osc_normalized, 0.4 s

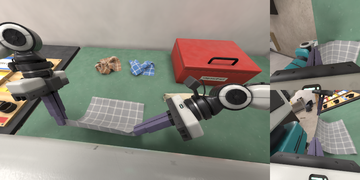R 218 4 939, -27 82 -50, 87 -1 -49, 2. L 223 276 929, -50 -13 -86, 86 -2 -50, 2. Base. Head 6 54. Camera 142 7 1268, 58 6 -81, 10 -99 0

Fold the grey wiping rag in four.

[0.071, -0.005, 0.141, -0.003, -0.075, -0.001, 1.00, 0.067, -0.001, 0.141, -0.008, -0.075, 0.001, 1.00, 0.000, 0.000, 0.000, 0.000, 0.000]
